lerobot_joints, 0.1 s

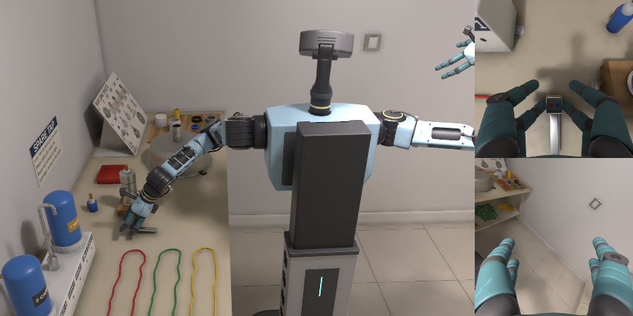R joints 92 121 -35 97 -48 94 -141, 264 -500 1352, 79 29 -53, 55 -72 42, 112, tips 19 -66 131, 19 66 131, -19 66 131, -19 -66 131. L joints 66 11 121 128 -26 -70 24, 73 618 857, 3 55 -84, 100 -5 0, 43, tips 19 30 131, 19 -30 131, -19 -18 132, -19 19 132. Torso joints 710. Base. Camera -1166 326 1808, 87 -6 -49, -7 -100 0
{"right_j1.pos": 91.7, "right_j2.pos": 121.5, "right_j3.pos": -35.5, "right_j4.pos": 96.8, "right_j5.pos": -47.8, "right_j6.pos": 94.4, "right_j7.pos": -141.5, "right_grip.pos": 100, "right_thumb_x.pos": 18.6, "right_thumb_y.pos": -65.8, "right_thumb_z.pos": 131.2, "right_index_x.pos": 18.6, "right_index_y.pos": 65.7, "right_index_z.pos": 131.2, "right_middle_x.pos": -18.6, "right_middle_y.pos": 65.7, "right_middle_z.pos": 131.2, "right_ring_x.pos": -18.6, "right_ring_y.pos": -65.7, "right_ring_z.pos": 131.2, "left_j1.pos": 66.4, "left_j2.pos": 11.0, "left_j3.pos": 120.8, "left_j4.pos": 128.2, "left_j5.pos": -25.6, "left_j6.pos": -70.4, "left_j7.pos": 23.9, "left_grip.pos": 39, "left_thumb_x.pos": 18.6, "left_thumb_y.pos": 30.1, "left_thumb_z.pos": 131.0, "left_index_x.pos": 18.6, "left_index_y.pos": -29.6, "left_index_z.pos": 131.1, "left_middle_x.pos": -18.6, "left_middle_y.pos": -17.9, "left_middle_z.pos": 131.5, "left_ring_x.pos": -18.6, "left_ring_y.pos": 19.1, "left_ring_z.pos": 131.9, "t1.pos": 709.9, "forward.pos": 0.0, "left.pos": 0.0, "turn_left.pos": 0.0}

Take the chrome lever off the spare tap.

{"right_j1.pos": 91.7, "right_j2.pos": 121.5, "right_j3.pos": -35.5, "right_j4.pos": 96.8, "right_j5.pos": -47.8, "right_j6.pos": 94.4, "right_j7.pos": -141.5, "right_grip.pos": 100, "right_thumb_x.pos": 18.6, "right_thumb_y.pos": -65.8, "right_thumb_z.pos": 131.2, "right_index_x.pos": 18.6, "right_index_y.pos": 65.7, "right_index_z.pos": 131.2, "right_middle_x.pos": -18.6, "right_middle_y.pos": 65.7, "right_middle_z.pos": 131.2, "right_ring_x.pos": -18.6, "right_ring_y.pos": -65.7, "right_ring_z.pos": 131.2, "left_j1.pos": 65.4, "left_j2.pos": 10.5, "left_j3.pos": 120.3, "left_j4.pos": 128.3, "left_j5.pos": -25.6, "left_j6.pos": -70.7, "left_j7.pos": 22.4, "left_grip.pos": 39, "left_thumb_x.pos": 18.6, "left_thumb_y.pos": 30.6, "left_thumb_z.pos": 130.9, "left_index_x.pos": 18.6, "left_index_y.pos": -30.5, "left_index_z.pos": 131.4, "left_middle_x.pos": -18.6, "left_middle_y.pos": -16.4, "left_middle_z.pos": 131.0, "left_ring_x.pos": -18.6, "left_ring_y.pos": 17.6, "left_ring_z.pos": 131.4, "t1.pos": 709.9, "forward.pos": -0.1, "left.pos": 0.0, "turn_left.pos": 0.0}
